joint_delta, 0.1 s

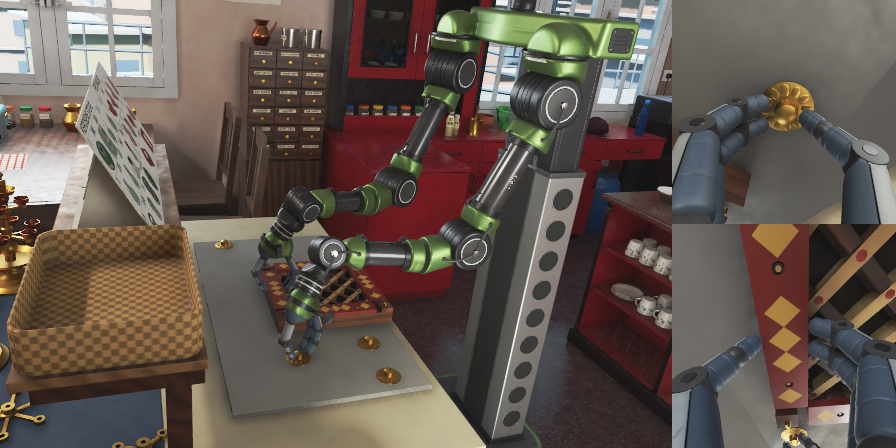R joints -23 23 74 -16 -62 -153, 633 -11 63, -3 1 -100, -100 1 3, 43, tips 0 -30 145, 12 31 146, -12 30 147. L joints -1 17 79 -22 -62 -145, 635 251 37, 0 0 -100, 87 50 0, 27, tips 0 23 145, 12 -22 147, -12 -21 147. Torso joints 628. Base. Camera 961 1331 808, -31 -87 -37, -95 31 8

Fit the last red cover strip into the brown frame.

R500501519497478504507t500496500i500503500m500503500 L500500493498507503501t500500500i500500500m500500500 B500500500
